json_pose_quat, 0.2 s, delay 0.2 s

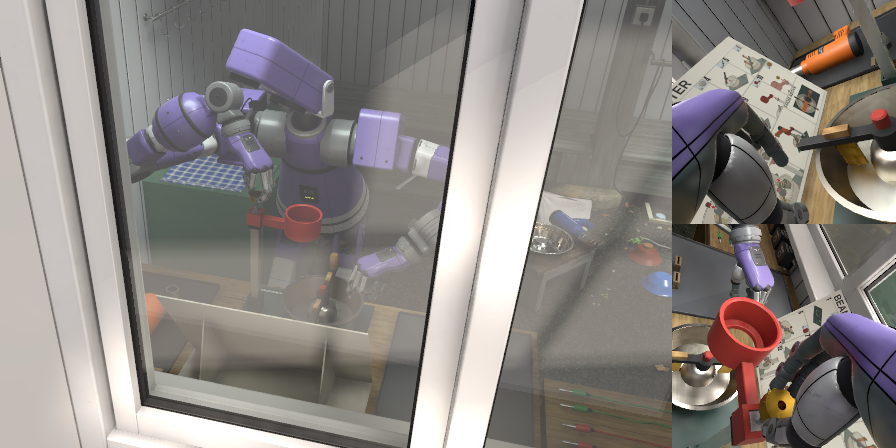R 361 -42 341, 1 -4 -100, 55 83 -3, 23, tips 15 27 124, 24 65 126, 6 66 125, -10 43 56. L 428 224 159, 13 -22 -97, -49 84 -26, 23, tips 15 -20 124, 15 -73 125, 7 -44 74, -10 -40 66. Base. Camera 1659 399 1087, -84 -17 -51, -22 97 5
{"right": {"position": [0.361, -0.042, 0.341], "rotation": [0.011, 0.289, 0.957, -0.020], "gripper": 0.023, "thumb": [0.015, 0.027, 0.124], "index": [0.024, 0.065, 0.126], "middle": [0.006, 0.066, 0.125], "ring": [-0.010, 0.043, 0.056]}, "left": {"position": [0.428, 0.224, 0.159], "rotation": [0.032, -0.258, 0.957, -0.125], "gripper": 0.023, "thumb": [0.015, -0.020, 0.124], "index": [0.015, -0.073, 0.125], "middle": [0.007, -0.044, 0.074], "ring": [-0.010, -0.040, 0.066]}, "base": [0.000, 0.000, 0.000]}

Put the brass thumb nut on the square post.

{"right": {"position": [0.361, -0.043, 0.336], "rotation": [0.004, 0.289, 0.957, -0.011], "gripper": 0.008, "thumb": [0.017, 0.045, 0.119], "index": [0.022, 0.056, 0.123], "middle": [0.006, 0.057, 0.122]}, "left": {"gripper": 0.024, "index": [0.015, -0.074, 0.125], "middle": [0.007, -0.044, 0.075]}}
